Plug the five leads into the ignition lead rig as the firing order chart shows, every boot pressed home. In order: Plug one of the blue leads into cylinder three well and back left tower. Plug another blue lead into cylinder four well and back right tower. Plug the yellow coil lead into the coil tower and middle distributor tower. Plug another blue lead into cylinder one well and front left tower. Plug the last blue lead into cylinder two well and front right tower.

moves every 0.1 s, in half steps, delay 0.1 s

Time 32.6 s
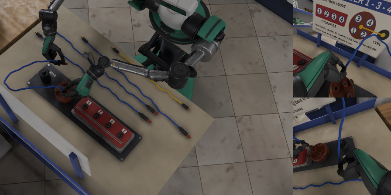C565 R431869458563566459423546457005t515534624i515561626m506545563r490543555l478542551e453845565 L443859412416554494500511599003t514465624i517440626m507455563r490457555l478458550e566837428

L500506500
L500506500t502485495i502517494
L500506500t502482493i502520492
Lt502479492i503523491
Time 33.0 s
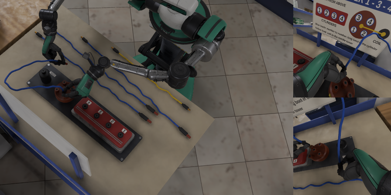C565 R431869458563566459423546457005t515534624i515561626m506545563r490543555l478542551e453845565 L443860412416554494500511599003t515465624i516440626m507455563r490457555l478458550e566838428

Lt503477490i505526489
Lt503474489i506528487
Lt503471487i506531485
Lt503472487
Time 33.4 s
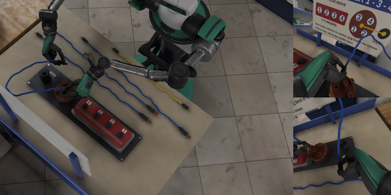C565 R431869458563566459423546457005t515534624i515561626m506545563r490543555l478542551e453845565 L443860412416554494500511599002t516465624i515440626m507455563r490457555l478458550e566838428

hold
hold
hold
hold
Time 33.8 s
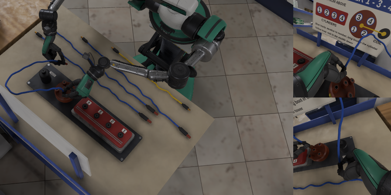C565 R431869458563566459423546457005t515534624i515561626m506545563r490543555l478542551e453845565 L443860412416554494500511599002t516464624i515440626m507455563r490457555l478458550e566838428

hold
hold
hold
hold
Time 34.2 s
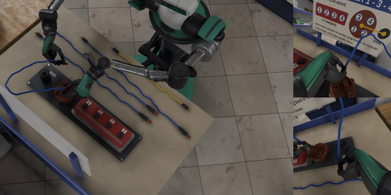C565 R431869458563566459423546457005t515534624i515561626m506545563r490543555l478542551e453845565 L443860412416554494500511599002t516464624i515440626m507455563r490457555l478458550e566838428

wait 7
L500504500
L500510502
L502518502t501472487
L502524502
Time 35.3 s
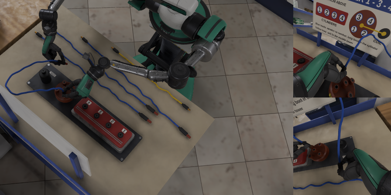C565 R431869458563566459423546457005t515534624i515561626m506545563r490543555l478542551e453845565 L443862412416554494500511599002t516464624i515440626m507455563r490457555l478458550e566839428

R500500500 L500526502
L498528502
L498532502
R498502498500500498500 Lt502473487i506532484
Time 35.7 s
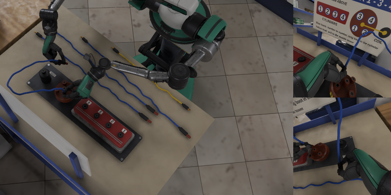C565 R431869458562566459422546457005t515534624i515561626m506545563r490543555l478542551e453845565 L443863412416553493499512599001t517464623i516440626m507455563r490457555l478458550e566840428

hold
hold
hold
Rt500513496
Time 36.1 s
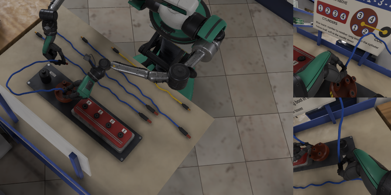C565 R432869458563566459423547457005t515534624i515561626m506545563r490543555l478542551e453845565 L443864412415553493499512599001t518464623i516440626m507455563r490457555l478458550e566840428

hold
hold
hold
hold
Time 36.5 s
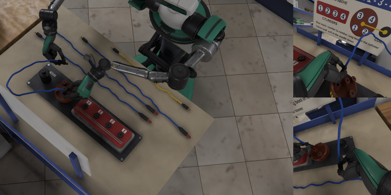C565 R432869458563566459423547457005t515534624i515561626m506545563r490543555l478542551e453845565 L443864412416553493499512599001t518464623i516440626m507455563r490457555l478458550e566840428

hold
hold
hold
hold
hold
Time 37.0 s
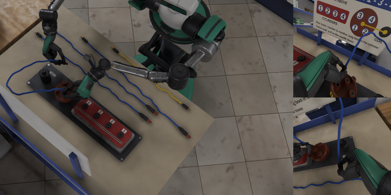C565 R432869458563566459423547457005t515534624i515561626m506545563r490543555l478542551e453845565 L443864412416553493499512599001t518464623i516440626m507455563r490457555l478458550e566840428

hold
hold
hold
L498522502
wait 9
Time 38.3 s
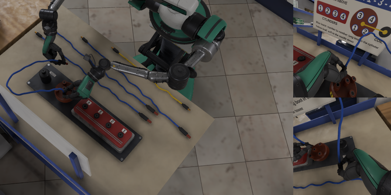C565 R432869458563566459423547457005t515534624i515561626m506545563r490543555l478542551e453845565 L443864412415553493499512599001t518464623i516440626m507455563r490457555l478458550e566840428

hold
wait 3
L498516502
L498510502
L498504502
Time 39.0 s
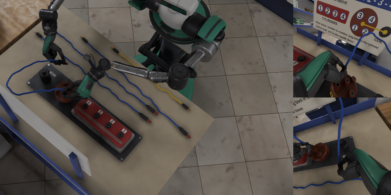C565 R431869458563566459423547457005t515534624i515561626m506545563r490543555l478542551e453845565 L443863412416553493499512599001t517464623i516440626m507455563r490457555l478458550e566840428

R498500500 L498500502
L498498502e498490502
Re500494502 L500496502
L500496502
